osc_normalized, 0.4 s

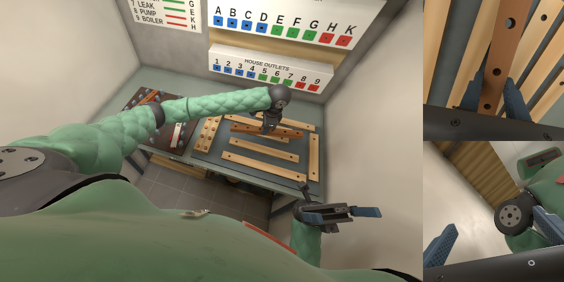R 270 -248 1219, -19 5 98, -39 91 -12, 110. L 640 -70 980, 0 0 -100, 98 18 0, 29. Base. Camera 124 19 1630, 50 17 -85, 31 -95 0

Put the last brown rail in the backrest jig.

[0.000, 0.013, 0.003, 0.000, 0.000, 0.000, -1.00, -0.033, 0.646, -0.015, -0.006, 0.005, 0.591, 1.00, 0.000, 0.000, -0.001]
